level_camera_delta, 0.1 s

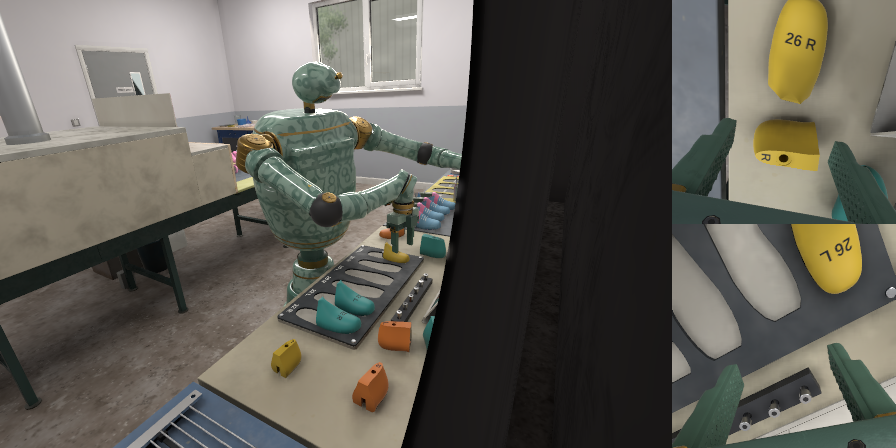R 192 508 1057, 0 100 0, 74 0 67, 67. L 508 513 1238, -2 100 0, -63 -1 -78, 73. Base. Camera 625, -2 37 93, 100 6 0

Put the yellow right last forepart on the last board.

R500500500 L521512484500498499500 B500500500
